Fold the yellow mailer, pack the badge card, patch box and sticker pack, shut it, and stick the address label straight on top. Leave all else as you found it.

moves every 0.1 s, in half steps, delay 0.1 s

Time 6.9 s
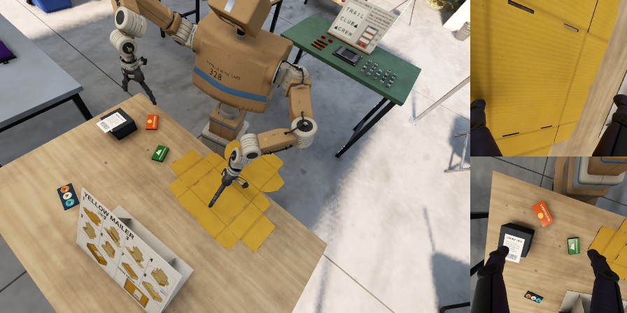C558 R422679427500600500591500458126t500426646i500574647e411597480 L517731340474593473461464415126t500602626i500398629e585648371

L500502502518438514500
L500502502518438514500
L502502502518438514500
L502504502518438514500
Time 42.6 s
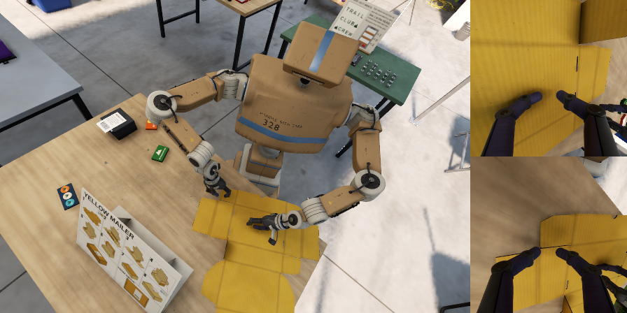C558 R518733339530595494593469481024t500479646i500520647e459639374 L554736306448585510417447517022t500521646i500482645e637654322

R508520510
R508510500
R508504498
R508502500 Li500456502
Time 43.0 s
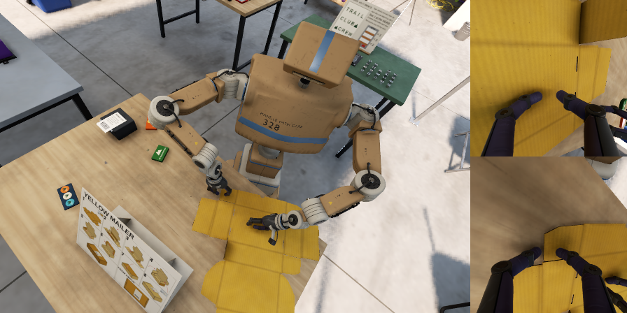C558 R519737342527596494594473481023t500480646i500520647e461642372 L554736306448585510417447517022t500521646i500482645e637654322

hold
hold
R522502496
R534500494500500498500 Li500457503
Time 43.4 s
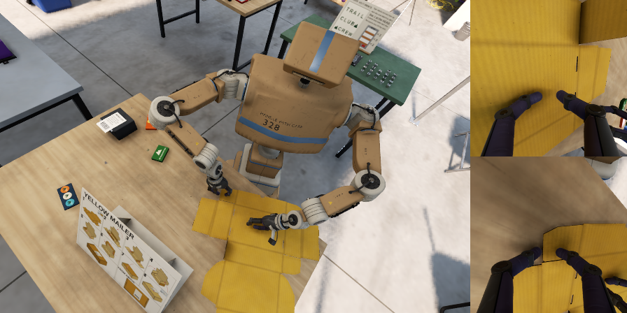C558 R519737342526596494594473481023t500480646i500520647e462642372 L554736306448585511417447517022t500521646i500482645e637654322

R526496494498500488500t500498501
R512488498494500476500
R506470500492500470500
R510450500494500472500t500504500
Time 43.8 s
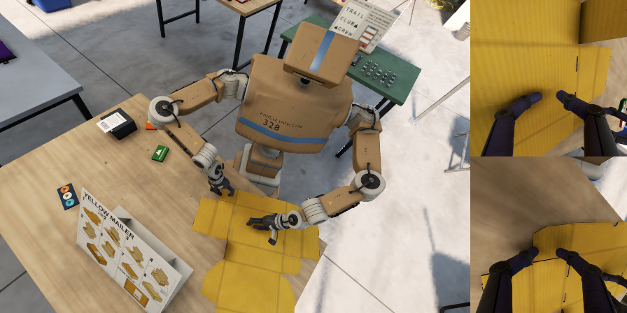C558 R523735341535593493591464481028t500475647i500520647e460643373 L554736306448585511417447517022t500521646i500482645e637654322

R524436496498500488500t500506499e490472514 Li500458503
R536438494500500504500t500509498e518456480
R522448496502498506500t500511497
R492468502500498502500t500511497
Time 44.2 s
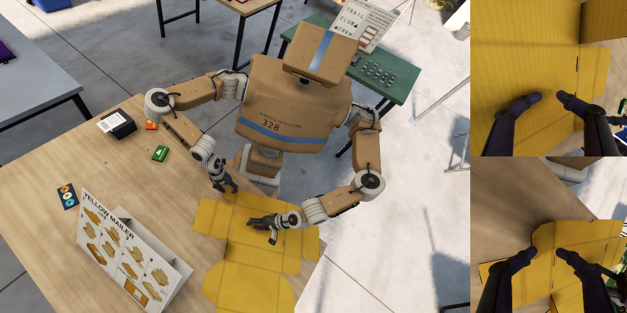C558 R527723340540591491590460481028t500475647i500520647e458638376 L554736306448585511417447517022t500521646i500482645e637654322

R460518510t500504499
R446560511500500498500t500498500 Li500458503
R458572510500500494500t500497501
R480558506498500490500t500497501 Li500459503
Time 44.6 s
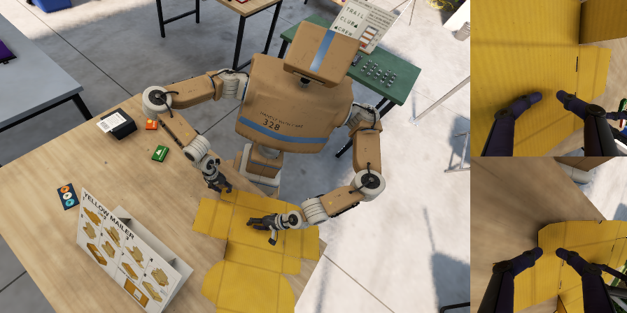C558 R519729342540591492589459482021t500482645i500520647e455640380 L554736306448585510417447517022t500521646i500482645e637654322

R500536502
R512514498
R528500494
R538494494e518498474 Li500460504
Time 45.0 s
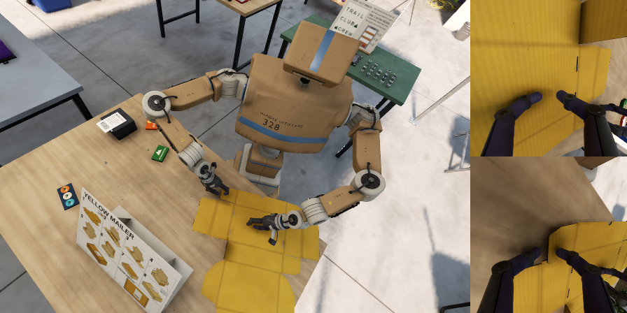C558 R519736342544589492588455482023t500480646i500520647e453646382 L554736306448585510417447517022t500521646i500482645e637654322

R532478496t500499500e512484484
R522460496
R522452496
R532452492
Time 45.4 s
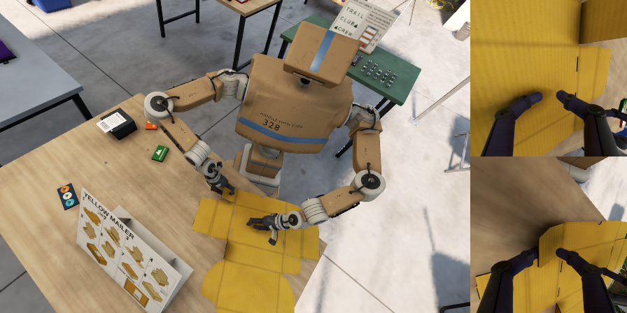C558 R524731341544589491588455482024t500479646i500520647e456644378 L554736306448585511417447517022t500521646i500482645e637654322

R544458492
R554460491t500502500 Li500460504
R564468489
R570480487t500502499
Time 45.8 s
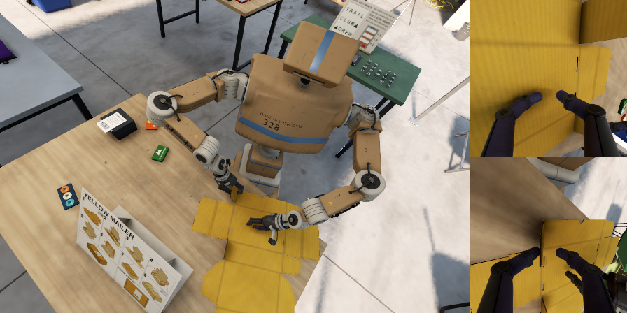C558 R533723339544589491588455482025t500478647i500520647e460639374 L554736306448585510417447517022t500521646i500482645e637654322

R572498487t500502499e553500453
R572516487e553512453
R564534487e550526459 Le496516502
R552548491e544538466 Li500461504
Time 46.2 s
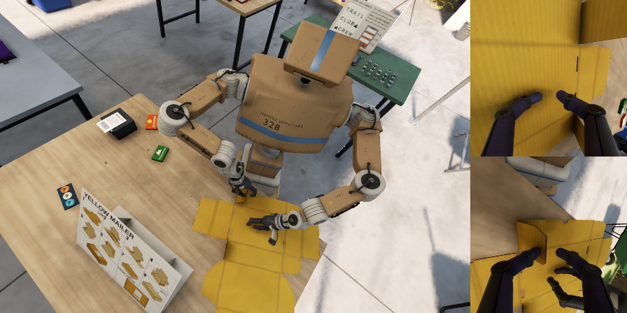C558 R548724336544590492588455482024t500479646i500520647e470639364 L554736306448585510417447517022t500521646i500482645e637654322

R536552494e532538478 Le496510502
R522550498e522538486
R510532498e508526496
R500512500e500512500
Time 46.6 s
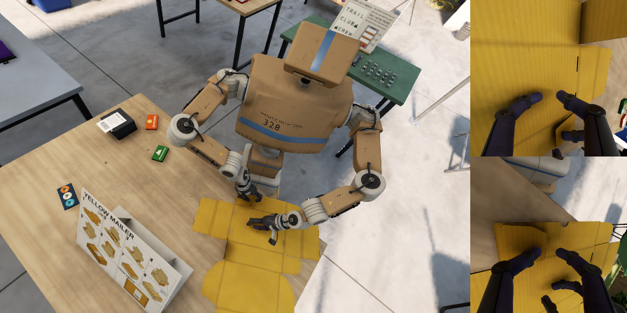C558 R554734334544590492588456482020t500483644i500520647e478646359 L554736306448585510417447517021t500521646i500483645e637653322

R486470496t500496502e486480508
R468434488t500495503e470452522
R444424475t500496502e458448530
R424442465t500498501e458460534
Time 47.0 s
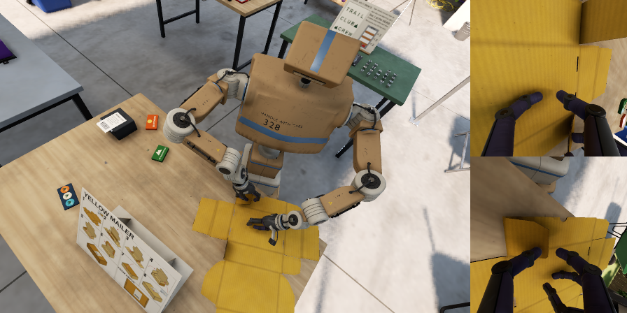C558 R550726332544589491588455482023t500480646i500520647e475642360 L554736306448585511417447517021t500521646i500483645e636653322

R410464461e458474536
R402480461t500501499e464480534
R398502471500500504500e470496530
R396512479500500508500e474498526
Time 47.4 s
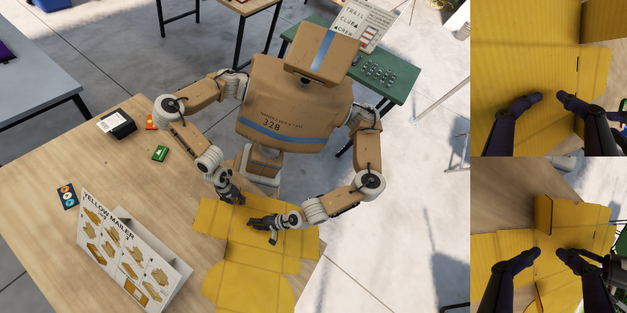C558 R531720325544589491588455482024t500479646i500520647e466636368 L554736306448585510417447517021t500521646i500483645e637653322

R396522487502500508500
R398522487502500508500
R398522487502500510500
R400526487502500510500
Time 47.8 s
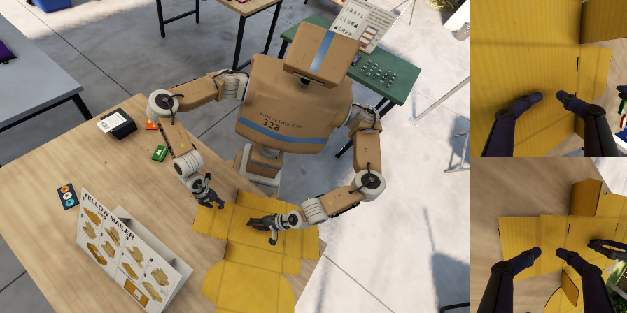C558 R508724321539592492590460482023t500480646i500520647e461637373 L554736306448585510417447517021t500521646i500483645e637653322

R420542489504502516500
R446556493504502522500
R476546496502500518500
R496528498 Li500461505
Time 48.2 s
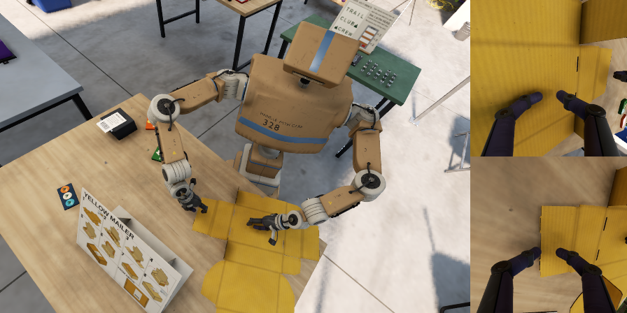C558 R493734319529596495594470481023t500480646i500520647e462639372 L554736306448585510417447517021t500521646i500483645e637653322

R508512498
R512506500
hold
Rt500499501
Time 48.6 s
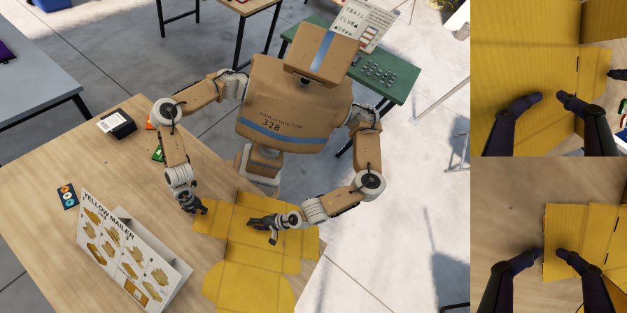C558 R494737319527596494594472481023t500480645i500520647e463641370 L554736306448585510417447517021t500521646i500483645e637653322

hold
Li500461504
R508502500t500498501
R522502498500502500500
R534500498500502498500e512498490
R524496500498502488500t500498501
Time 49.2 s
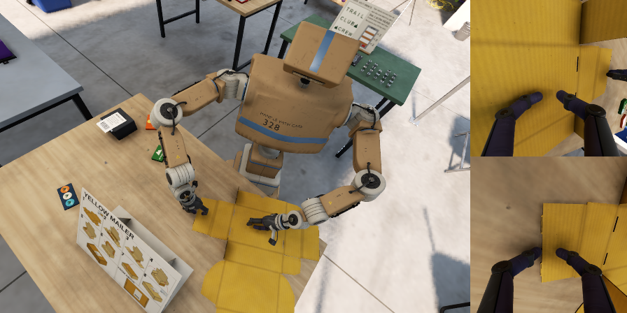C558 R495737318527596494594473480023t500480646i500520647e464641369 L554736306448585510417447517021t500521646i500483645e637653322

R510488502496500478500
R506472504494500470500
R510452502494500472500
R520440498t500505499
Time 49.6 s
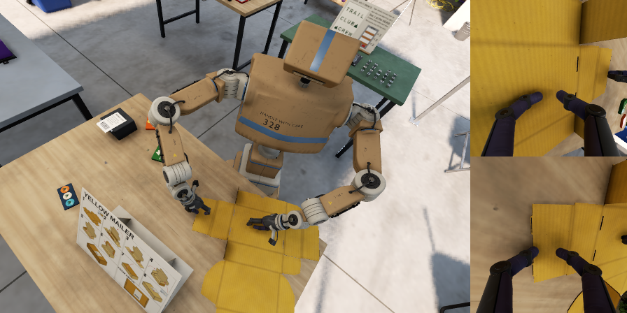C558 R497734318538592492590461480029t500474648i500520647e461642372 L554736306448585511417447517021t500521646i500483645e637653322

R536440494500498498500t500508498
R550448491502498506500t500510498
R554454491502500508500t500512497
R530460496t500514497
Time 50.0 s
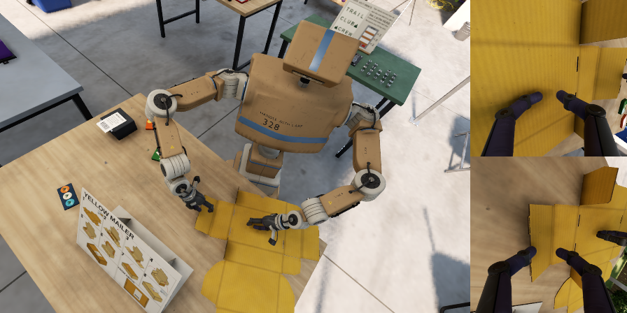C558 R502723317541591491589458481032t500471648i500520647e460636373 L554736306448585510417447517021t500521646i500483645e637653322

R494470504t500513497
R452496511t500503499
R434526517t500496501
R444556515
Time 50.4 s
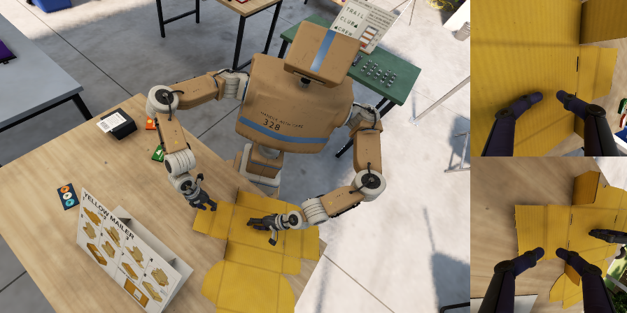C558 R501718317539592491589460480018t500485645i500520647e460634374 L554736306448585510417447517021t500521646i500483645e637653322

R464570510t500496501e494532498
R480572506498500496500
R490558504496500492500
R500536502496500492500
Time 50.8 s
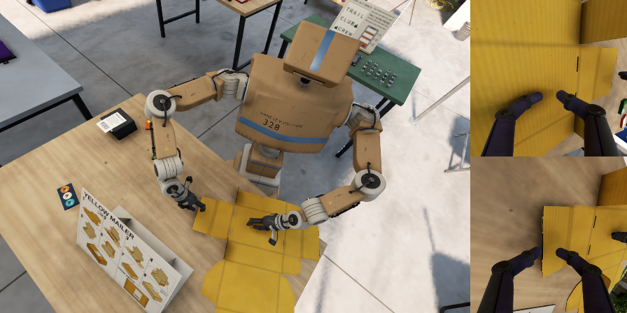C558 R492731320541591492589458481023t500480646i500520647e458640375 L554736306448585510417447517021t500521646i500483645e637653322

R512512498
R528500494
R538494492
R532478494t500499500
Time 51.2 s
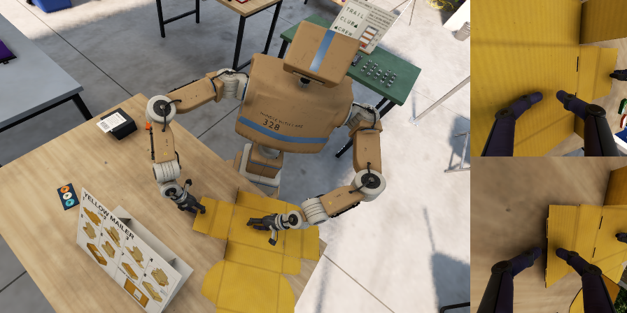C558 R494736319544589490587455481023t500480646i500520647e458644375 L554736306448585510417447517021t500521646i500483645e637653322

R522460496
R524450496
R532448494
R544434492t500501500
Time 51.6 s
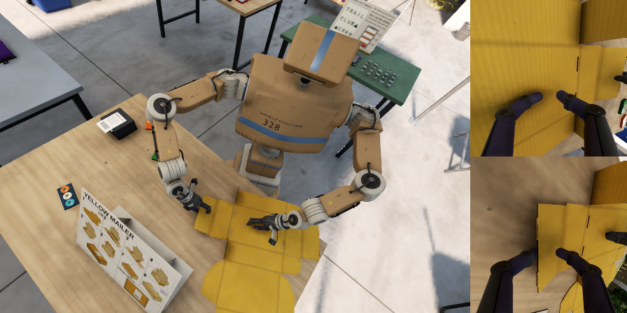C558 R500730318544589490587455481024t500479646i500520647e459641375 L554736306448585510417447517021t500521646i500483645e637653322

R550424491
R550432491t500502500
R548446491e522466484
R546454490e522470484
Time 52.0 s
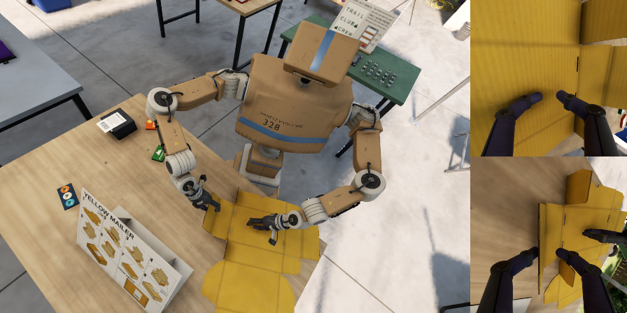C558 R509716316544589490587455481025t500478646i500520647e461635373 L554736306448585510417447517021t500521646i500483645e637653322

R548458491t500503499
R552466491
R556474491
R558478489
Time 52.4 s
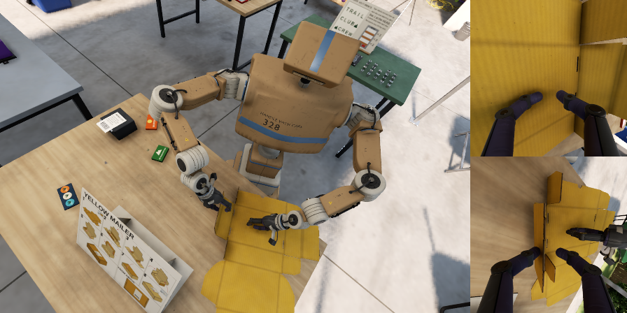C558 R518708314544589490587455481024t500479646i500520647e465630370 L554736306448585510417447517021t500521646i500483645e637653322

R556480489
R538486494
hold
hold
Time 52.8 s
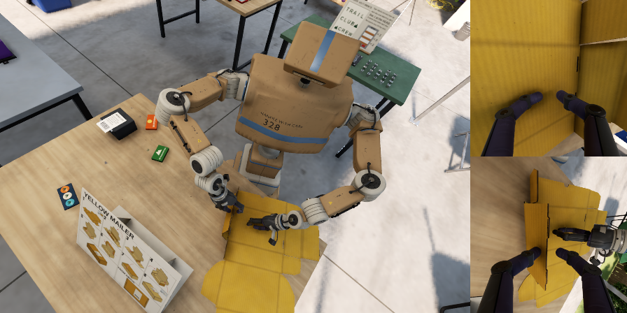C558 R529704312544589490587455481023t500480646i500520647e471628366 L554736306448585510417447517021t500521646i500483645e637653322

hold
hold
R456500510t500496500i500506500
R410500517t500489500i500511500 L506522502
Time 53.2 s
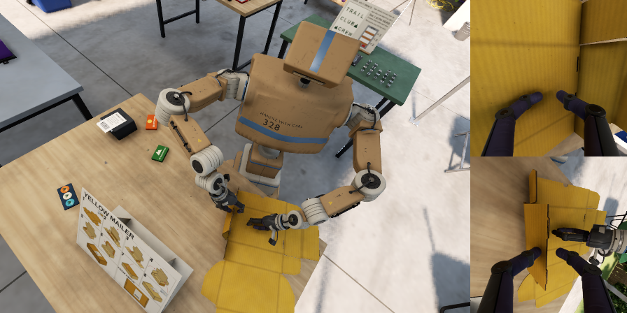C558 R529704312544589490587455481023t500480646i500520647e471628366 L554736306448585510417447517021t500521646i500483645e637653322

R388498523t500487500 L504522502i500460504
R400500521504502498500t500489500 L506514500
R468502506514522494500t500496500e488506510 L522480490498500498500
R540504490524542488500t500501500e510510484 L544444478496500496500
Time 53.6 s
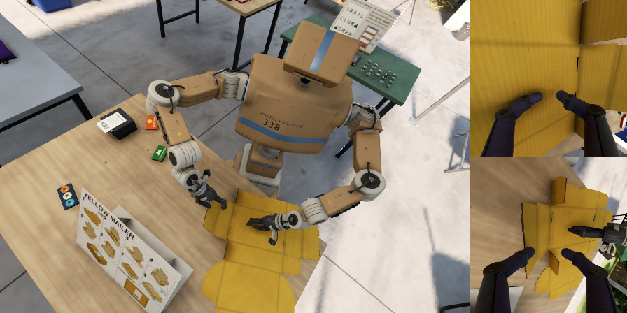C558 R509705316545589490587454481045t500467646i500529647e461629375 L554736306448585511417447517022t500521646i500482645e637653322

R584502485528552486500t500503500e520522470 L576434461494498494500i500469501
R590502487528554484500e520530470 L593446451494496492500i500502500
R588508489530556482500 L593466451494496490500i500527499
R586518487530556480500 L580482455494498492500i500532498
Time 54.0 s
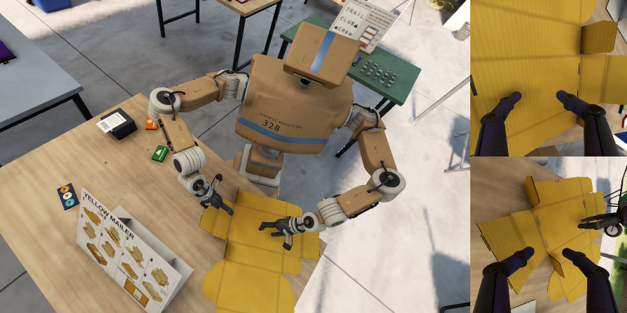C558 R521706312550586491569454445046t500468646i500530647e464633370 L568725298452587506414452518058t500521646i500446649e647643320

R588528485532554478500 L568496459494500494500i500525497
R592536485534552476500 L560504463494500494500
R594542487534552476500 L556508467496498494500
R594544487534550476500 L554506467496498496500
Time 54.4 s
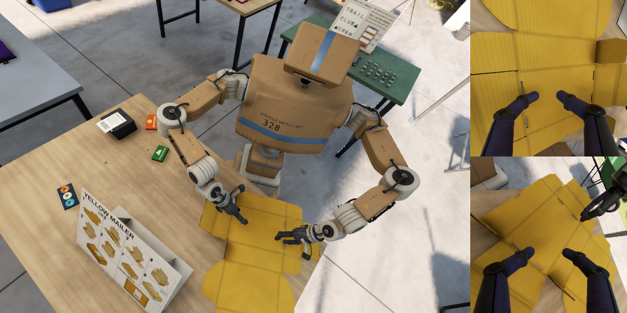C558 R539711309559580490535463414045t500469646i500530647e470643364 L582724289456590502412456519026t500521646i500478647e654640320

R598548485532548476500e550566473 L554506465496498496500
R600556485530544478500 L554508467496498494500
R602566483528538480500 L554508467496498494500
R598572483524532482500 L552508467494498496500
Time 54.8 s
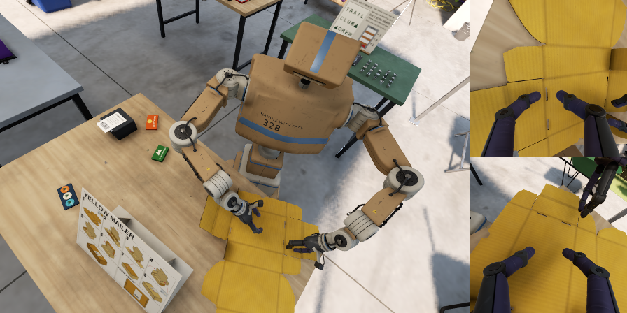C558 R560722306567573487499484401045t500469646i500530647e480656358 L594726281459591499410460519025t500521646i500479647e658640321

R580570487518524486500 L550510465494500494500
R556560491510516490500 L544518464496500492500
R528550496504508494500 L524530466496498486500
R510542500 L506542470494498482500
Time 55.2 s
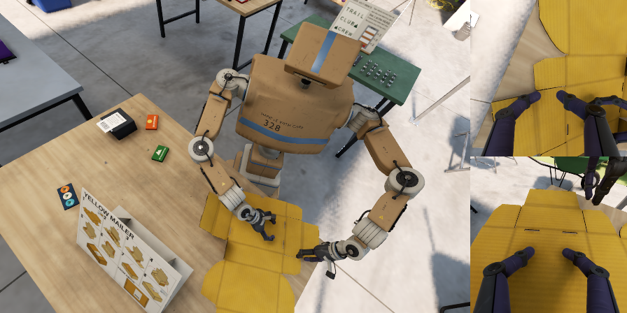C558 R577736302572568486481500402045t500469646i500530647e495669356 L604729273463593496409464520025t500521646i500479647e658641320

R498528504 L494534482
L492522494
L496514500
Rt500501501i500502502 L494508504
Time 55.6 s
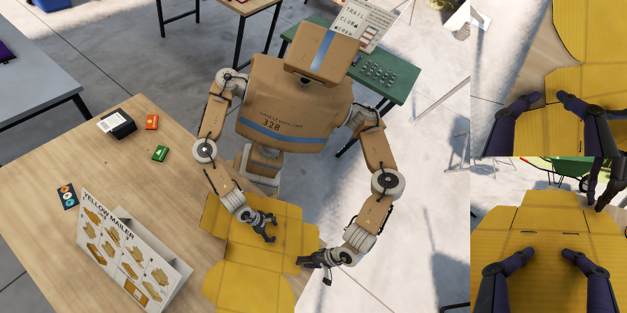C558 R579738301574565485480500402044t500468645i500529645e498672356 L605736268470595494406472520025t500521646i500479647e649646320

Ri500503502 L494504504
Rt500502501
Ri500504502
Li500498501
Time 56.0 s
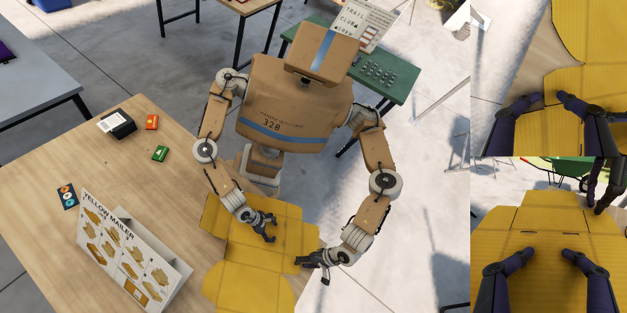C558 R578738301574565485480501402044t500468646i500529646e498672356 L604737268471595493406472520023t500521646i500481646e648647320

L496502504
Ri500505503 L482502506
Rt500502501 L470500508500502502500i500497502
L476496508502502512500
L492488504506502524500i500498502
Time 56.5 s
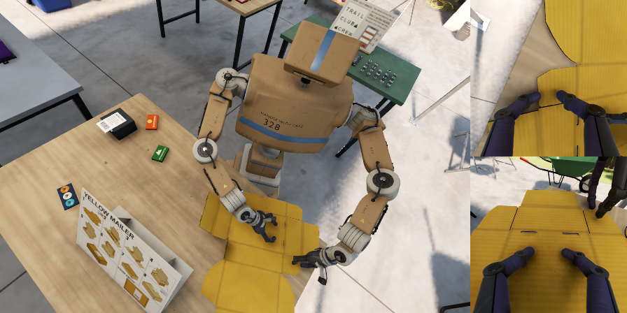C558 R578738301574565485480500402044t500468646i500529646e498672356 L601737269470595494406472520027t500521646i500477646e646647320

Ri500506502 L498472504508500530500i500502501
L494452504506500528500i500505500
Rt500503500i500507502 L480438508502500512500i500508499
L468436510498502496500i500511498
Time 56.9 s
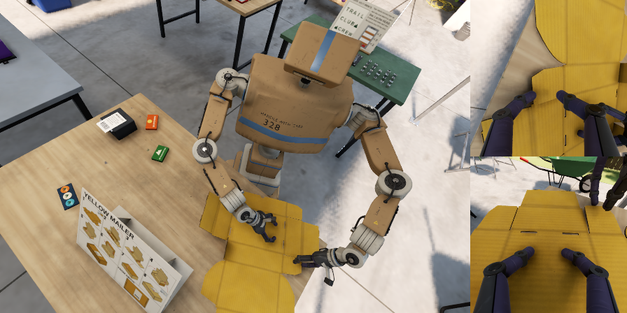C558 R578738301574565485480501402044t500468646i500529646e498672356 L600730269454589497412456518033t500521646i500471649e654647320

Ri500508502 L482448506498502492500i500513497
L510468500i500515496
L542518492i500508497
Ri500508503 L556560489i500500499
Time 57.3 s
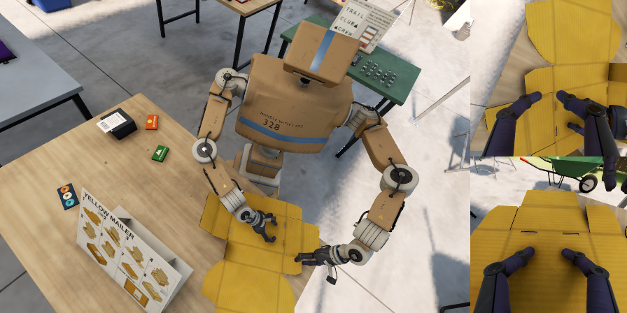C558 R578738301574565485480500402044t500469646i500529646e498672356 L599722269458591496411459520021t500521646i500483646e654639320

R498526504 L546574492502500506500i500497501
Ri500509503 L524562498502500510500i500496501
L504536500
L490516504500498504500
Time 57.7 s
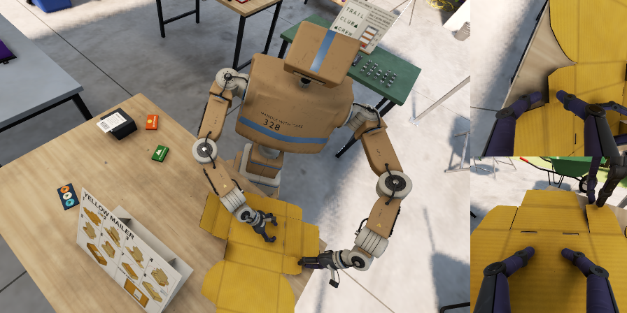C558 R578738301574565485480500402044t500469646i500529646e498672356 L606735268454589498413455519023t500521646i500481646e656648320

L474502506
Ri500510503 L466494510
L472478508
Ri500511502 L482460506
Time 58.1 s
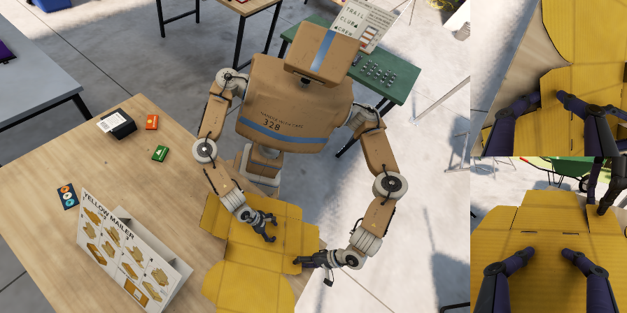C558 R578738301574565485480500402044t500469646i500529646e498672356 L601736269453588498413454519024t500521646i500480646e654650320

L480450506
Rt500503499 L470452508
Ri500511502 L458456510
R498524504i500512503 L450462513
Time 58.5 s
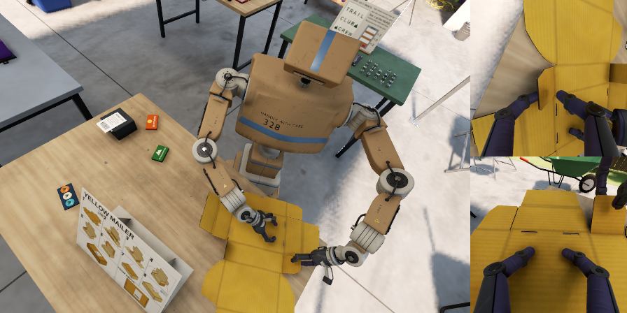C558 R578738302574565485480500402044t500469646i500530646e498672356 L595727270453588497413455518025t500521646i500479647e654645320

Rt500503500 L440468515i500502500
L434480515
L428498517i500503500
L430516517i500503499
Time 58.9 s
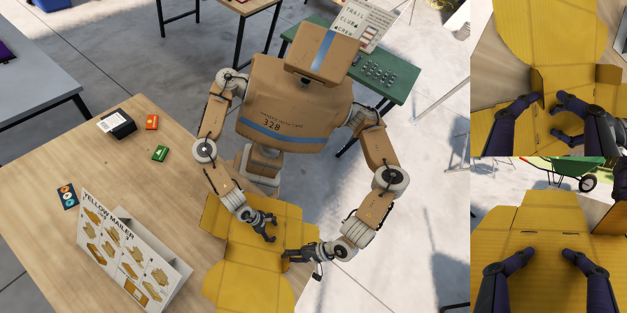C558 R578738302574566485479500402044t500469646i500530646e497672356 L582722273453588497413455519026t500521646i500478647e647641320

Ri500513503 L440534515i500503499
L452546511
L468552508
L482548506
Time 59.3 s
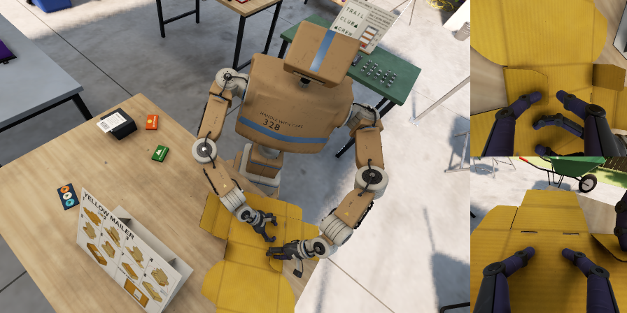C558 R578738302574565485479500402044t500469646i500530646e497672356 L570729276454589498413455519023t500521646i500481646e635647322

L492534504
Rt500503501i500514503 L504512502
L518470508i500496502
L536432514502502500500i500494503
